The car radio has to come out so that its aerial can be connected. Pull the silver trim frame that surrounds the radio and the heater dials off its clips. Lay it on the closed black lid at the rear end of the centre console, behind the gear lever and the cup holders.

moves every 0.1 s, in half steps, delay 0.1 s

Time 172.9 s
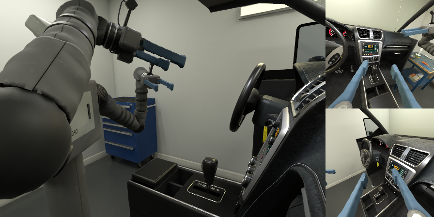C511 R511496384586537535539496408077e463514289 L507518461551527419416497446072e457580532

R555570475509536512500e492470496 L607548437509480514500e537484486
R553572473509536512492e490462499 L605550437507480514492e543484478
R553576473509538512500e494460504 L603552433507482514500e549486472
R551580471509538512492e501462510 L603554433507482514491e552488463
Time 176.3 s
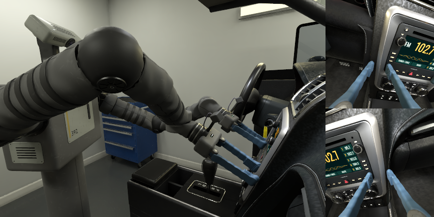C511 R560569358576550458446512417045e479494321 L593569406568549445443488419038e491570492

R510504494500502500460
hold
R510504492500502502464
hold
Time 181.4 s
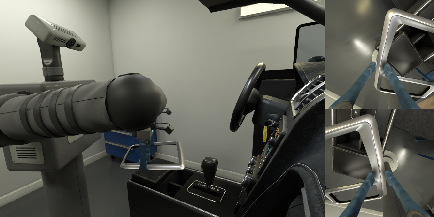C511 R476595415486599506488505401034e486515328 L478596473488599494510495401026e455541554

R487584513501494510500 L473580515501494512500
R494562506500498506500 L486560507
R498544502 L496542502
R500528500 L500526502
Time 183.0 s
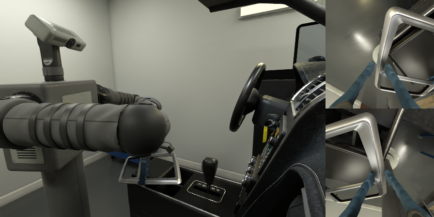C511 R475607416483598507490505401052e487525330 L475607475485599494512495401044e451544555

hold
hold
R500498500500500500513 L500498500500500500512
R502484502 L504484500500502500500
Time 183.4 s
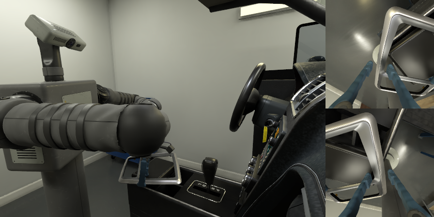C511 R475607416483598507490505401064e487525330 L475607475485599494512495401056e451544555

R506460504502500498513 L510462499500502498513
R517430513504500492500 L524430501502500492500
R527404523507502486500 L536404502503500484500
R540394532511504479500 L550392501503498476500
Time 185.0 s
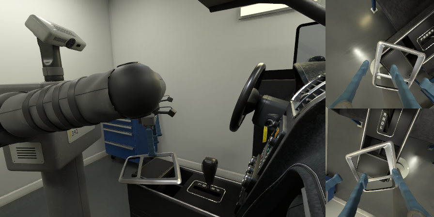C511 R488576426505598519490520402077e486507330 L491577475510599496511495401069e458535554

hold
hold
hold
hold
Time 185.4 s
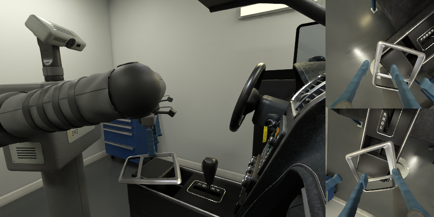C511 R487576426505598519490520402077e486507330 L491577475510599496511495401069e458535554

done
